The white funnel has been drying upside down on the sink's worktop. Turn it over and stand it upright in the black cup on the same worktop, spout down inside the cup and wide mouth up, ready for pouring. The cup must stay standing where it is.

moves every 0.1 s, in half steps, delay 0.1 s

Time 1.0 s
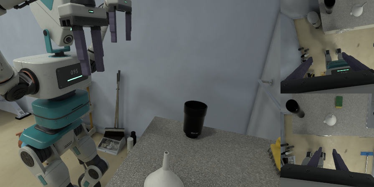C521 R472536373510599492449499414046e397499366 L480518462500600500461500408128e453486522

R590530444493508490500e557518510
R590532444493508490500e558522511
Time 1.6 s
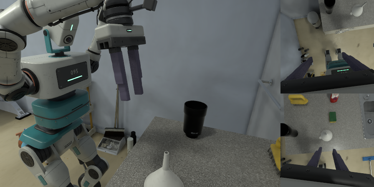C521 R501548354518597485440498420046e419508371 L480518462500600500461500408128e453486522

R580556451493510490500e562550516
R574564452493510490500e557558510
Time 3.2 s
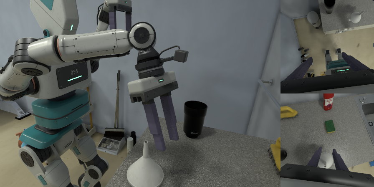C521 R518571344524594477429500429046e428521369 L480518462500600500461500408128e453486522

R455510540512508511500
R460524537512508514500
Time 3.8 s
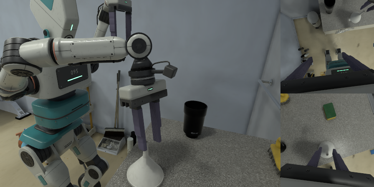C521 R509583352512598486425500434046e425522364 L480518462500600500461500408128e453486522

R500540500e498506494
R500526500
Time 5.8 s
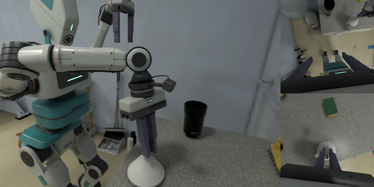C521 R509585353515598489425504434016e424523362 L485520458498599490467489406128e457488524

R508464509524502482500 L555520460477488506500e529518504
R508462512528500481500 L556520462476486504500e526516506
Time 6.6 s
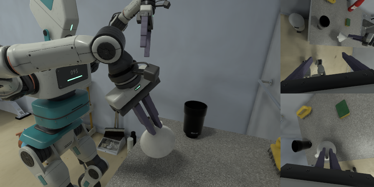C521 R513568359544585528433552447016e411526350 L510529440494589454488454412128e473499526

R516460523529500478500 L557518459476486504500
R517460522529500478500 L557516459476486504500
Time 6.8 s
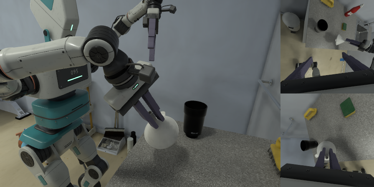C521 R515563361551578537438563454016e409529348 L516531436495584446494446416128e476502527

R518464524529500478500 L557518459475486505500
R518464527529500478500 L557518459475486505500
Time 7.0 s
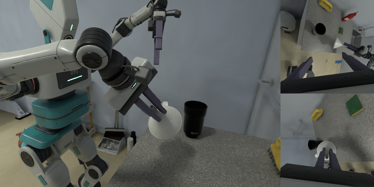C521 R517559364557569545443573461016e407531346 L522533431496579438499438421128e479505527

R519466528530500480500 L554516459476486504500
R521468527530500480500 L554516459477486506500e522526493
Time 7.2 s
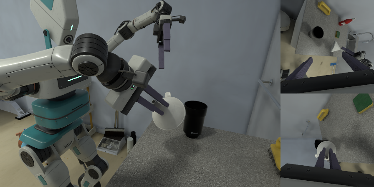C521 R519555367562558552449581470016e406534344 L528534427498573431505431427128e482509526

R522470529529500478500 L556518457476486507500e522528490
R523472530529502478500 L555518456475486505500
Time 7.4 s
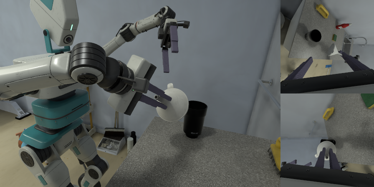C521 R522552370567547558456588479016e405538343 L535537422500566425511425434128e485512525

R523474530529502478500e495532489 L553516454476486504500
R523474530529500478500e497536492 L551516454476486504500
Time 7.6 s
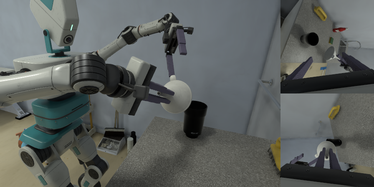C521 R524549373571535562464593489016e404542341 L541538417503559419515420442128e488516523

R521476531529500478500e503540493 L548516450475486505500
R522480529530500480500e509546496 L542514452475486505500
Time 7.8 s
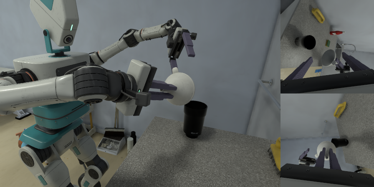C521 R527546377573522565472596500016e404546341 L546540411506551414520415451128e490520521

R520482525531500479500e508550497 L531512453477488506500
R515486522527500479500e509548499 L516508460479488505500
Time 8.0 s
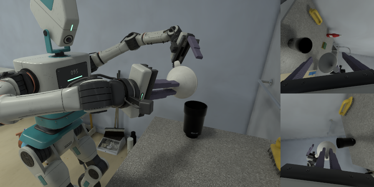C521 R529544380574508567479597511016e405551340 L549542406508543410524412459128e492524520

R509490513519500485500e503540501 L504504471483490504500
R503494508512500492500 L497500485489494502500
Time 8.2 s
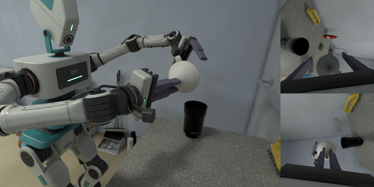C521 R530543381574499567485597518016e406556340 L550542402512538408527410466128e493526520

hold
R500500500502500499500
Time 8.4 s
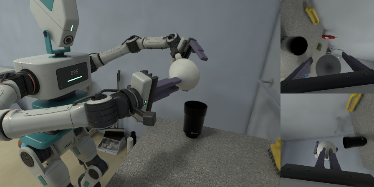C521 R531543382574496567487597521016e406557340 L550542402512536407528409468128e493527521

hold
hold
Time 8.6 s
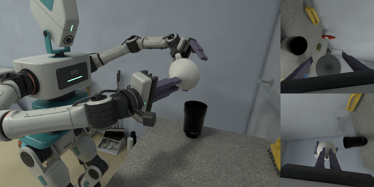C521 R531543382574496567487597521016e406557340 L550542402512536407528409468128e493527521

L491498504
L480496506
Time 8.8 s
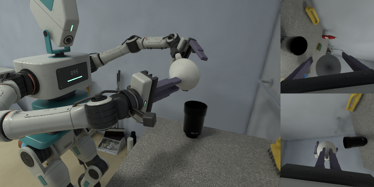C521 R531543382574496567487597521016e406557340 L549542402512536408528409468128e493526522

L471496493
L466500475498500501500
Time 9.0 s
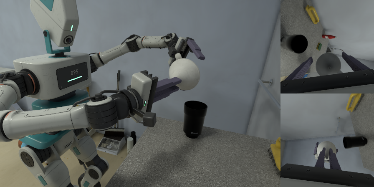C521 R531543382574496567487597521016e406557340 L546541402512536407528409469128e492525523

L470502467
L477504470
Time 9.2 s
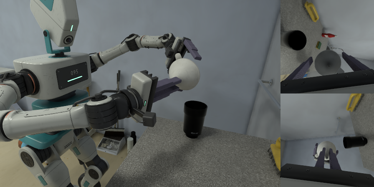C521 R531543382574496567487597521016e406557341 L542542398512535407528409469128e492524522

L483502478
L489502488
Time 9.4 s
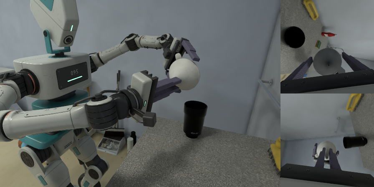C521 R531543382574496567487597521016e406557341 L540542395512535407528409469128e491523521

L497500495
L499500498
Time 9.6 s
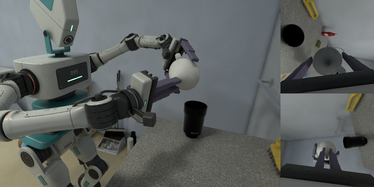C521 R531543382574496567487597521016e406557341 L540542395512535407528409469128e491523521

hold
hold
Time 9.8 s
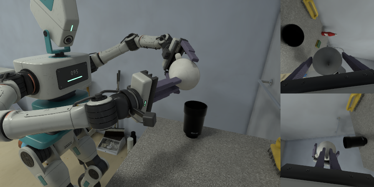C521 R531543382574496567487597521016e406557340 L540542395512535407528409469128e491523521

L500500500500500500480
hold
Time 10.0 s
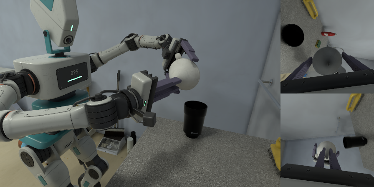C521 R531543382574496567487597521016e406557340 L540542395512535407528409469128e491523521

hold
hold
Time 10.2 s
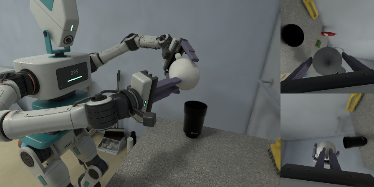C521 R531543382575496567487597521016e406557340 L540542395512535407528409469112e491523521

hold
hold
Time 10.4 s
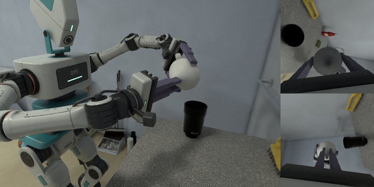C521 R531543382575496566487597521016e406557340 L540542395512535407528409469111e491523521

hold
hold
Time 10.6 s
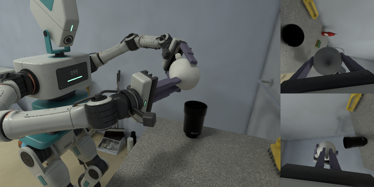C521 R531543382575496567487597521016e406557340 L540542395512535407528409469111e491523521

R500500500500500500540 L500500500500500500496
R500500500500500500540
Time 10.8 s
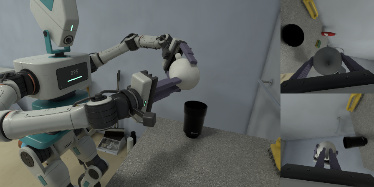C521 R531543382575496566487597521016e406557340 L540542395512535407528409469111e491523521

R500500500500500500540
R500500500500500500540
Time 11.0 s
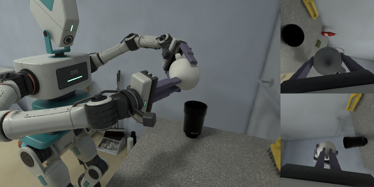C521 R531543382575496566487597521037e406557340 L540542395512535407528409469110e491523521

R500500500500500500521
hold
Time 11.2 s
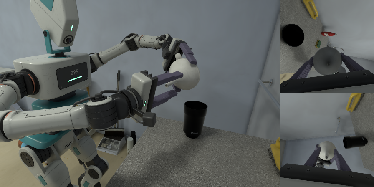C521 R531543382575496566487597521056e406557340 L540542395512535407528409469110e491523521

R498500497 L501500502
R490500490 L502498503
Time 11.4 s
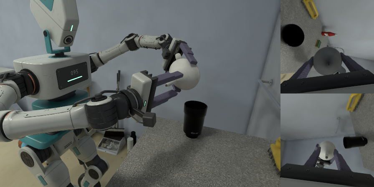C521 R530543381575496567487597521058e406557340 L540542395512535407528409469110e491523521

R480502475 L504498507502500496500
R470504460 L508500512506502491500
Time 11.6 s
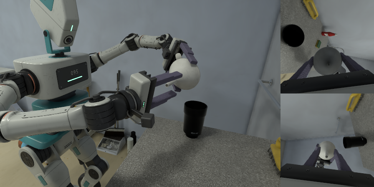C521 R528543379575496566487597521058e404558340 L540542396513536408527409468110e491523521

R466504453 L512502514513506484500e494484494
R466504453 L514500517519508478500
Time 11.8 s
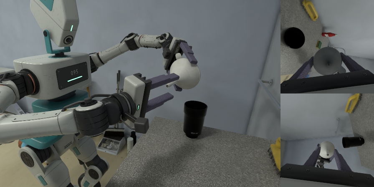C521 R525544374575496566487597521058e400558338 L542542397513539409521409464110e491522520

R471504464 L513500515522508475500
R482504476 L515502514523508473500
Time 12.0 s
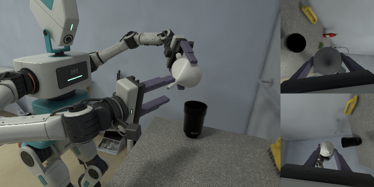C521 R521544369575496566487597521058e398558337 L543542399514545412511411456110e490519519

R492500488 L516500516523508473500
R498500497 L516500516523508473500
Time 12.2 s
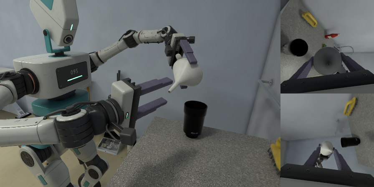C521 R520544368575496566487597521058e397559337 L545542401516551416500415448110e488518517

L517498515523508473500
R500500500 L516496513523508473500
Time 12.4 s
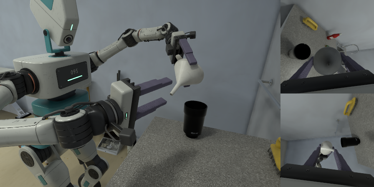C521 R520544368575496566487597521058e397559337 L547542402519556420489420441110e487516514

L516496513523508473500
L518496512523508473500
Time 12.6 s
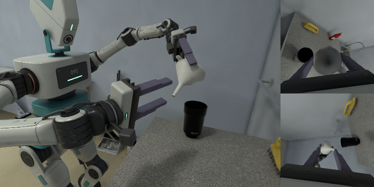C521 R520544368575496566487597521058e397559337 L549542404523561424479427435110e486515512

L519494511523508473500
L521494510523506473500
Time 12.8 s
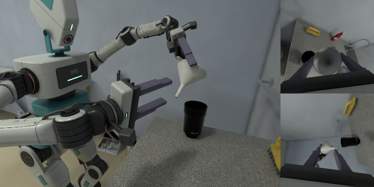C521 R520544368575496566487597521058e397559337 L551541405527565429469436430110e485514509

L520494508523508473500
L519492507523508473500
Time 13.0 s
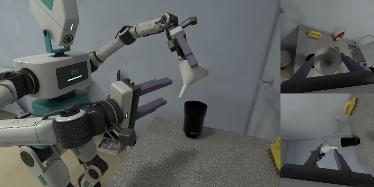C521 R520544368575496566487597521058e397559337 L553540406532568434461446426110e483513506

L521494505521508474500
L521496503523508473500
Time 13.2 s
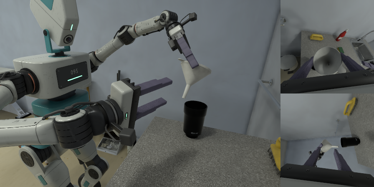C521 R520544368575496566487597521058e397559337 L555540407537569438453456423110e482513503

L521502498523508473500
L518508498523508473500e498508479
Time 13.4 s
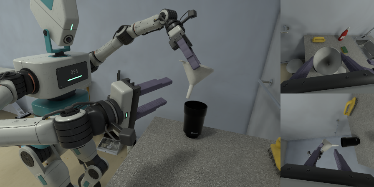C521 R520544368575496566487597521058e397559337 L557540407543570443447469421110e481513499

L514512500523508473500
L510514500521508474500
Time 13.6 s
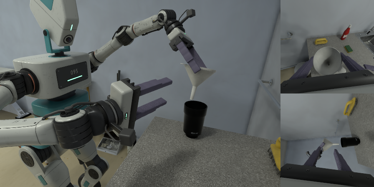C521 R520544368575496566487597521058e397559337 L559541407548570448441482421110e481513498

L506510501520506477500e496496501
L501506502517506482500
